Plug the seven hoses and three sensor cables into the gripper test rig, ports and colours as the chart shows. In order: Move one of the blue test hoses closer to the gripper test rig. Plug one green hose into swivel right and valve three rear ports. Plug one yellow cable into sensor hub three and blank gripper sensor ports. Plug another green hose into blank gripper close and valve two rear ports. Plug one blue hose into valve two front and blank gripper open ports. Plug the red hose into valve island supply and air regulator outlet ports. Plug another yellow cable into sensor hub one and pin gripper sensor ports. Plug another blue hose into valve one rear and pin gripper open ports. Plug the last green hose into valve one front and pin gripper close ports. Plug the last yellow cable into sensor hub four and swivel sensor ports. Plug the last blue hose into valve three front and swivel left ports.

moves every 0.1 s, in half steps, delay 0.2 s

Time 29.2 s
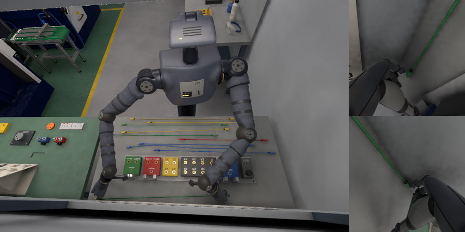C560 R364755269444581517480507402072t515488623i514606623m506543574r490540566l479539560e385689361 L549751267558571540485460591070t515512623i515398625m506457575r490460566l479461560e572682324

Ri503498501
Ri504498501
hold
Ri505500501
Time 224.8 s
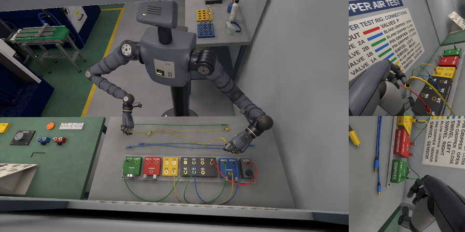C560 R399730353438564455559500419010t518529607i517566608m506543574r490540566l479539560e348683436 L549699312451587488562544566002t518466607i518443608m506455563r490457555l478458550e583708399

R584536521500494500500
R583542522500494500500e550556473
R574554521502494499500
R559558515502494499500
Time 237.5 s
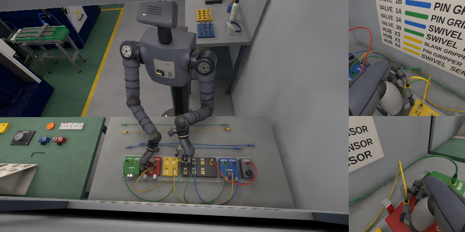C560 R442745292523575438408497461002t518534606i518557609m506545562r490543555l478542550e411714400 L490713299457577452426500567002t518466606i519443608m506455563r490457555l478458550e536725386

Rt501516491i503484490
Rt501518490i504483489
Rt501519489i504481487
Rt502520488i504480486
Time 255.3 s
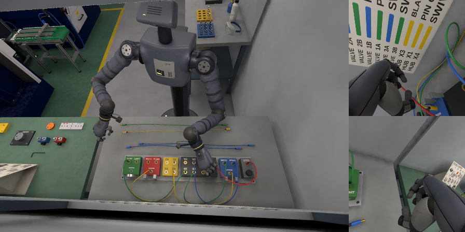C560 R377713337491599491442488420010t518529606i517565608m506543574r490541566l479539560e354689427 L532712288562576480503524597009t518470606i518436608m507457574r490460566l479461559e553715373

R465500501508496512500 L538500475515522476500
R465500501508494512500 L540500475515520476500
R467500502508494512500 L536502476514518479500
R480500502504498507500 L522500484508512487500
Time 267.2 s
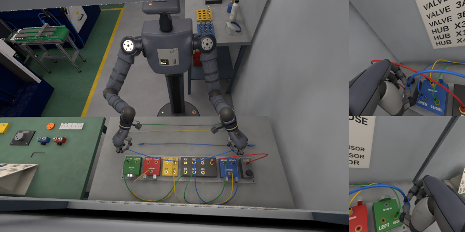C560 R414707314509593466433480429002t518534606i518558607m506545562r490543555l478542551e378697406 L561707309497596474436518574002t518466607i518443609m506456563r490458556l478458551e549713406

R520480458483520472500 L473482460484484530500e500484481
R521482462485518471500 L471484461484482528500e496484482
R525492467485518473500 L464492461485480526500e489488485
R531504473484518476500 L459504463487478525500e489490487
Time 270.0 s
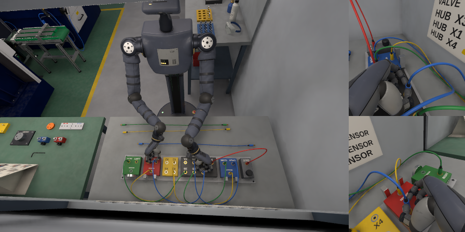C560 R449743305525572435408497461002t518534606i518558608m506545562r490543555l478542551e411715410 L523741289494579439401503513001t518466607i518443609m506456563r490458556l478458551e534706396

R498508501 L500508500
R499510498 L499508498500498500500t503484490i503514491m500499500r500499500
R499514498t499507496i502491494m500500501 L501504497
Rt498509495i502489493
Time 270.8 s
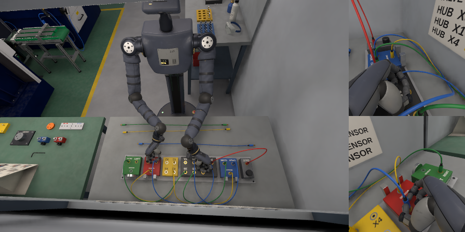C560 R449745305525571435408497461002t519534606i518558607m506545563r490543555l478542551e412715411 L523743289495579438401503512000t517460605i520450606m507455563r490457556l478458551e533706396

Ri503484489 Lt503481488i504516488
Lt503482487i504515488
hold
Lt503483487i504514488
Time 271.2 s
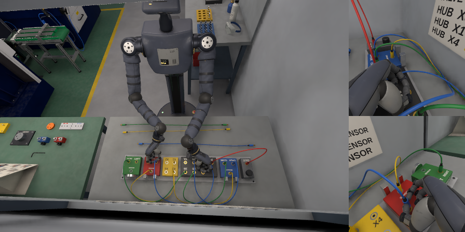C560 R449745305525571435408497461002t518534606i519558607m506545563r490543555l478542551e412716411 L523743289495579438401503512000t517459606i519450607m507455563r490457556l478458551e533706396

Rt501517490 Lt503484488i504513489m500500499r500500499l500499499
R498514501t502521486i505479484 Lt502489491i503509492m500499497r499499498l500499498
R496528501t502522486 Lt501494495i502505496
R492536502t502524484i505476483 Lt500499498i501500499r500499498l500499498
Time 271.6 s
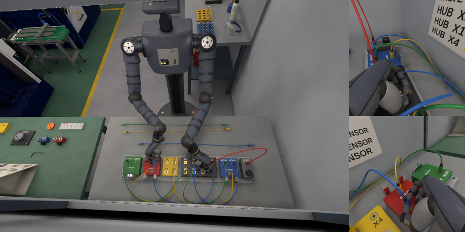C560 R449745305525571435408497461002t518534606i519558607m506545563r490543555l478542551e412715411 L523743289495579438401503512000t517459606i519450607m507455562r490457556l478458551e533706396

R492536502 Lt500503500i500497501l500500499
Rt502525483i505477484 Lm500501503r500501502l501501502
R495526506 Lt500502500m500502505r500502504l501502504
R496516508t502527479i504481488 Lt501495497i501505497m500502506r500502505l501502505
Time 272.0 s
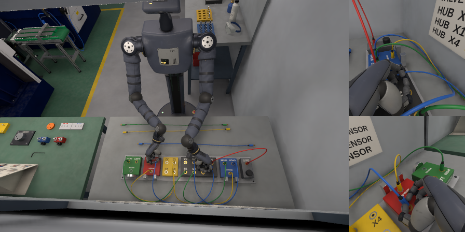C560 R449747305526571434408496460002t520534607i519556607m506545563r490543555l478542551e413716411 L523743290495578438401503512000t517460605i521449606m507454560r490456554l478457549e533706396

R498514507502500499500t502523484i503484491r500501501 Lt502487492i502512492
R499516504 Lt503482489i503517488m500500501r500500501l501500500
Ri504482488 Lt502487493i502511493m500500497r500499497l500499498
Rt503522484i504481486 Lt502492496i502507496r500499497
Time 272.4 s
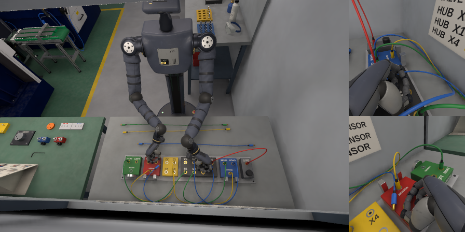C560 R449749306525572435408496460000t519541603i520549604m506545563r490543555l478542551e413716412 L523743289495579438401503512000t518460604i521450605m507456566r490458559l478459554e533706396

Rt503523484i504480485 Lt501497498i501503498m500500497l500499498
R499502498500500500500t504523483i505481485 Lt501502501i501499501m500499497r500499498l500499498
Li501498501m500499500r499499499l500500499
Rt504522482i505482484 Lm500500502r500500501l501501501
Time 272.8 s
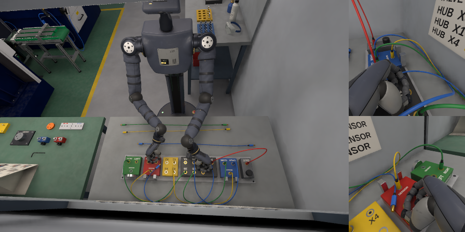C560 R449749306525573436408496460000t518541605i520549606m506545563r490543555l478542551e413716411 L523743289495578438401503512000t517459604i520449606m507456563r490457556l478458551e533706396

Rt503521482 Lm500501504r500501503l501501503
Rt503520482i505483484 Li500501500m500501504r500501504l501501503
R498492501t503518484i505486486r500500501l500500501 L500498500m500500503r500501502
R497470503t501506494i502498495m500500502r500498504 L500494500t500504501i499496501m500500505r500500503l501502502
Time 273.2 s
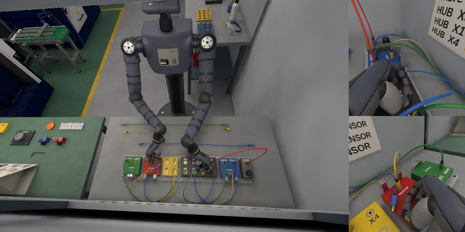C560 R449749305524573436408496460000t518541605i520549606m506545563r490543556l478542551e413716411 L523743289495579438401503512000t517461605i520447607m507456564r490457557l478459552e533706396

R499452503500498500500t499491501i499513502m500499506r500496505l501499504 L501488502t500509502i498489501m500500506r500499504l501502503
R499450503501492504500t499482502i499520504m500499507r500498508l501496506 L501486502t500510501i498487500m500500506r500501506l501502504
R499460498502484512500i497519505m500498509l501498507 L501488502m500500505
R498480494504478518500t499490501i498510502r500500504 L500488500t500503500i499496500r500502503l500500502
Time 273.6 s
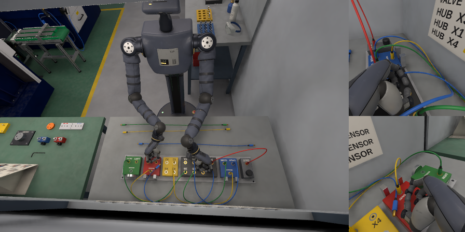C560 R449742306525573436409496459000t518539604i522555605m506545566r490540560l478541553e412716411 L523741289495579438401503512003t517467606i519441608m507456571r490458562l479461556e533707396

R502496493505472522500i498501500r500500502e469484487 L498488501
R499498492505470522500t500501500i499498500l500500501 L501486502l500500501
R499496492505470522500t500502500i499497500r500500501 L503488501t500499500i500501500l500500501
R502498493505470522500t500503500 L506492500504502499500
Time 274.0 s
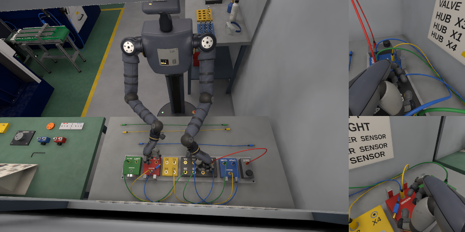C560 R449738305525578443419484443016t517525606i518569608m506543574r490540565l479540559e406713409 L523738289495579438401503512011t517471606i518435608m507456574r490460566l479461558e534706396

R502498493505470522500i500498500 L508494498506504498500l500499501
R502500493505470522500 L510494497506506500500
R499498492505470522500i500499500 L510494497
R502498493505470522500t501501501 L510494497504504499500
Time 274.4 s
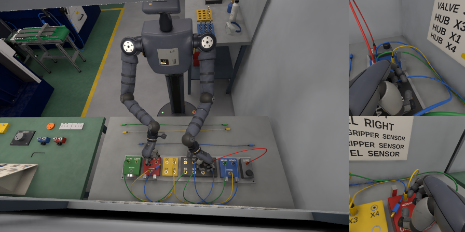C560 R449738304524584452438475426012t517528606i518566608m506543574r490540566l478539559e400710407 L524737289494580441401503514010t518471606i518436608m507456575r490460566l479461559e535706395

R502498493505470522500i500499500 L510494497506504498500
R502498493505470523500t500501501e477470480 L510494499506504498500
R502496493505470522500i500499500 L510496499506506500500
R502498493507470521500 L510500497506506500500
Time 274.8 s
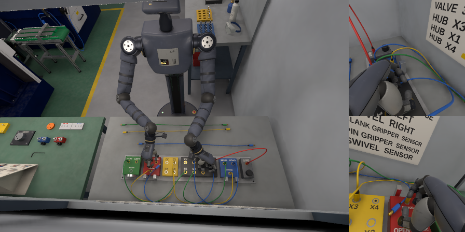C560 R449738302520589459459470414011t518528606i518566608m506543574r490540566l478539559e395705404 L526736289493582444401503517010t518471606i518436608m507456575r490460566l479461560e537705394

R502500493507470521500 L511500496506504498500
R502498493505470522500 L513502496506504498500
R502498493505470522500 L513502496508506499500
R502498493505470522500 L511502496508506499500
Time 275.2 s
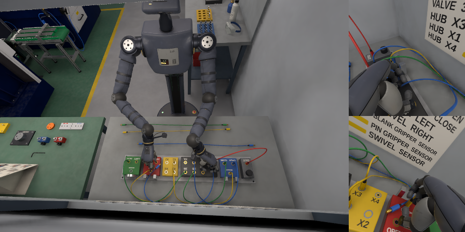C560 R449738301511594468489469406010t517529607i518565608m506543574r490540566l478539559e391699399 L529735288491585448402503521010t518471606i518436608m507456575r490460566l479461560e538704394

R502498493505470522500 L511500496506506498500
R505498494505470522500 L513500496506506498500
R505498494505470522500 L513500496508506499500
R503500495505470523500 L513502496508506499500
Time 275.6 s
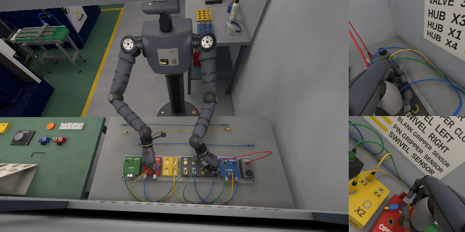C560 R449738299502596473516473405010t517529607i518565608m506543574r490540566l478539559e390692395 L531736288490588454403502526010t518471606i518436608m507456575r490460566l479461559e540703393

R502500493505472523500 L513502496506506500500
R505498494505472522500 L513502496506506500500l500501500
R505498494505470522500e505464477 L511502496506506500500
R503498495507470521500 L511500496506506498500
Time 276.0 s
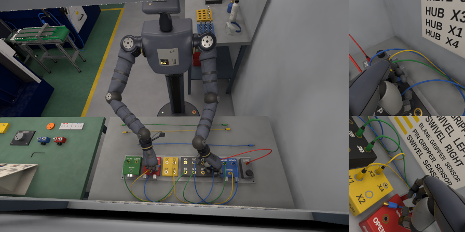C560 R450738298492597476538480410010t517529607i518565608m506543574r490540566l478539559e390686391 L533736287488590458404501529010t518471606i518436608m507456575r490460566l479461559e541701391

R502498493507470521500 L511500496508506498500
R503500495505470522500 L511502496508506499500l500499500
R503500495504476518500 L510502497
R501498497503488510500 L504500499502502499500
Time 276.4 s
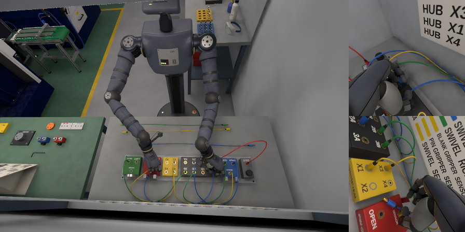C560 R450738297480595476562494422010t517529607i518565608m506543574r490540566l478539559e392679386 L536737286487593465406500534009t517470606i518436608m507456575r490460566l479462559e542700390

hold
hold
hold
hold
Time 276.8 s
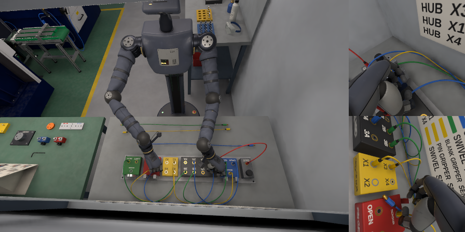C560 R450738296476594476569500428010t517529607i518565608m506543574r490540566l478539559e394676384 L537737286487593467407500536009t517470606i518436608m507456575r490460566l478461559e543699389

hold
hold
R499502503
hold
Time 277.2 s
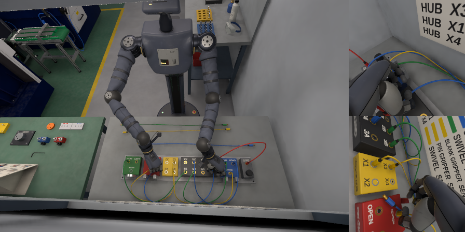C560 R450738296476594476569499427010t517529607i518565608m506543574r490540566l478539559e394676384 L537737286487593467407500536009t517470606i518436608m507456575r490460566l478461559e543699389

R500500500
hold
hold
R502524499 L501522502
R502546499500502500500 L499544503
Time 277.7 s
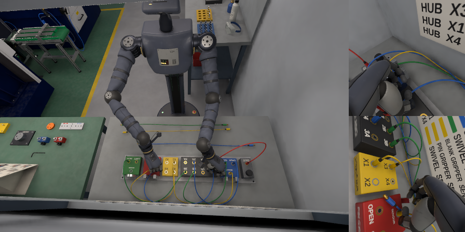C560 R450738297476594476569499427010t517529607i518565608m506543574r490540566l478539559e394676384 L537737286487593467407500536009t517470606i518436608m507456575r490460566l478461559e543699389

R502550499 L499546503
R502538499 L498534501
R500528500 L500526500
R500518500 L501516502
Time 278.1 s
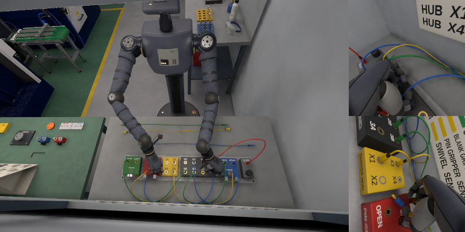C560 R450747296476594477568500427010t517529607i518565608m506543574r490540566l478539559e397680385 L537745286487593467407500536009t517470606i518436608m507456575r490460566l478461559e541700390

L500508500
R500502500
hold
Rt500504500i500496500 Lt500496500i500504500
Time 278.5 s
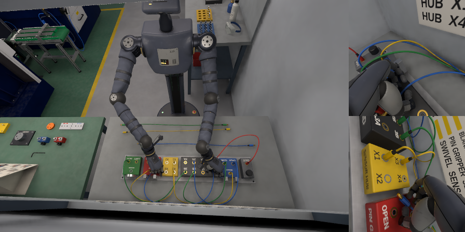C560 R450750296476594476568499427010t517529607i518565608m506543574r490540566l478539559e399682385 L537748286487593467407500536009t517470606i518436608m507456575r490460566l478461559e541700390

R500500500i500495500 Lt500495500i500505500
Ri500495500 Li500505500
Rt500503500i500495500 L500502500i501505500
Ri501495500 Li501505500
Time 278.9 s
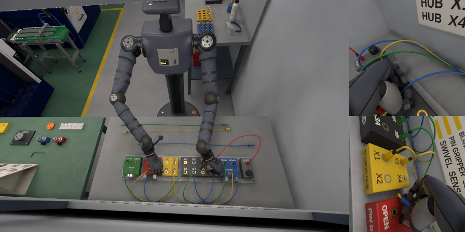C560 R450750296476594476568499427005t517532607i518561608m506543574r490540566l478539559e399682385 L537748286487593467407500536004t517467606i518439608m507456574r490460566l478461559e541700390

Rt500501500i501495500 Lt500499500i501505500
Rt501502497i501496497r500500499 Lt500498500i500505500
Rt501507495i501493495m500500497r500500497l501500497 Lt500497500i500505499
Rt502512493i502490493 Lt500497500i500505499
